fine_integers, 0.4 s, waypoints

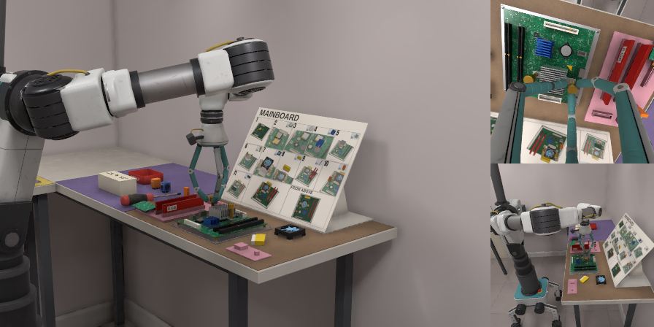R 527 -127 61, 0 0 -100, 35 94 0, 20, tips 0 -17 198, 13 7 199, -15 8 199. Base. Camera -540 -1380 510, 67 71 -21, 73 -69 0
52689,-12734,6094,-5639,-30896,7,1989,0,-1654,19813,1348,748,19879,-1528,763,19877,0,0,0

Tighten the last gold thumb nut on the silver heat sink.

52637,-12693,6079,-983,-31379,-6,2453,0,-1813,19893,1526,871,19876,-1665,886,19955,1,-7,-2
